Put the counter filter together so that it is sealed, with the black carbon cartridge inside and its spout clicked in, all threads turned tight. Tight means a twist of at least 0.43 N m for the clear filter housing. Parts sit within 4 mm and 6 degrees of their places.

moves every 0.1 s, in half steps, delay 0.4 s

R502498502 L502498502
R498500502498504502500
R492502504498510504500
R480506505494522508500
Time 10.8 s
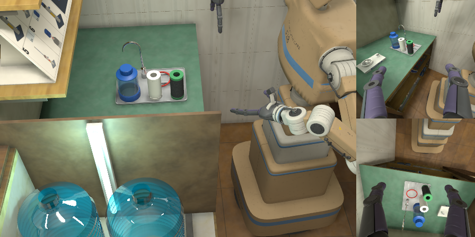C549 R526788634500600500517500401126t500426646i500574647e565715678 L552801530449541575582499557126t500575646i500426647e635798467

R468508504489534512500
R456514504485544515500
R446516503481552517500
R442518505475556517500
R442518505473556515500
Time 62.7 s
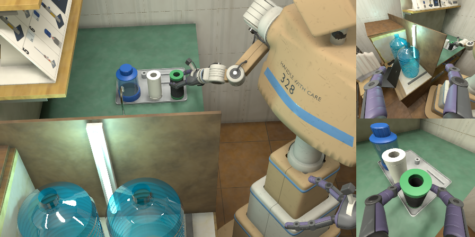C549 R486843605433556549559500581054t500465647i500535647e576779596 L567750397422541547551499586126t500575646i500426647e667749374

hold
Rt500524493i500466489
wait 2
R501492502
R502484499e497494508
R497470488500496500500
R490458474500490500500
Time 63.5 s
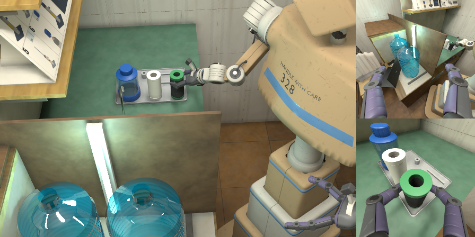C549 R486843605433556549559500581051t500466646i500534646e576779596 L567750397422541547551499586126t500575646i500426647e667749374

R480448454500484500500
R472446436500482500500
R463452422501482502500
R455458410501482502500e470540459
R452466403500484500500e461550445
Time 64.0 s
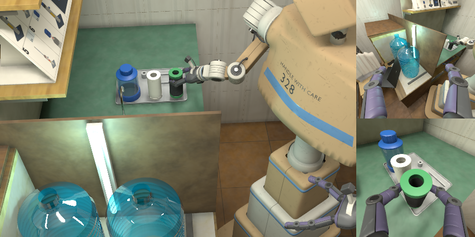C549 R484835599430556544554500584051t500466646i500534646e576777598 L567750398422541547551499586126t500575646i500426647e667749374

R450472404500484500500e456550435
R448474403501484502500e452548426
R446478404499486503500e458546411
R446482404498486501500e463540403
R444486405500486500500e456528412
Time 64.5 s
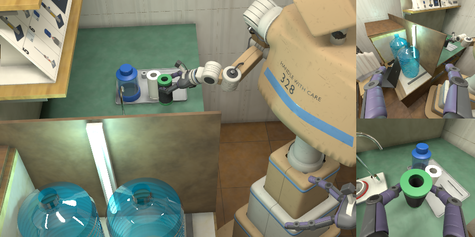C549 R472825576424556534540500592051t500466646i500534646e567788587 L567750397422541547551499586126t500575646i500426647e667749374

R442490406500484500500
R439496409498484501500
R437506415498484501500
R439514423498484501500
R442520434497482499500
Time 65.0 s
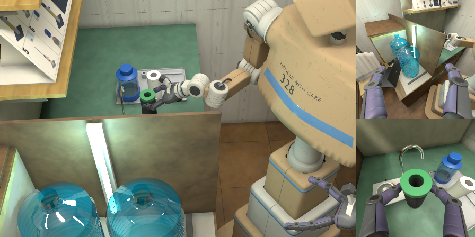C549 R457822550420556524528499596051t500466646i500534646e555797565 L567750397422541547551499586126t500575646i500426647e667749374

R451524448499484498500
R463524469500486500500e472496498
R475520481498490501500e482496504
R488512494
R496506500498496501500
